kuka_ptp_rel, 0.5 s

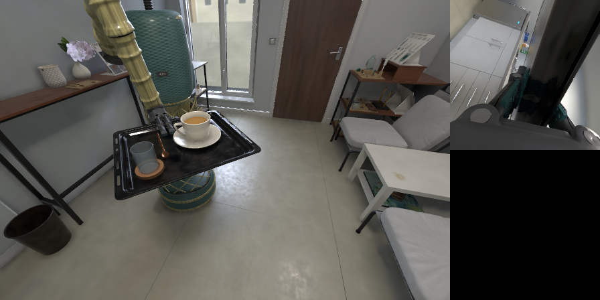R joints 123 -10 19 134 7 100 80, 665 -7 1057, 98 21 -4, 3 2 100, 7. Torso joints 739. Base. Camera 1299 52 1409, -78 21 -60, 28 96 -3

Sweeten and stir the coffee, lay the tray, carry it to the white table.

PTP_REL {A1 0.01, A2 0.00, A3 -0.05, A4 -0.01, A5 -0.03, A6 -0.04, A7 -0.03}
GRIP(0.0)
SET_base({forward 0.0, left 0.0, turn_left 2.09})
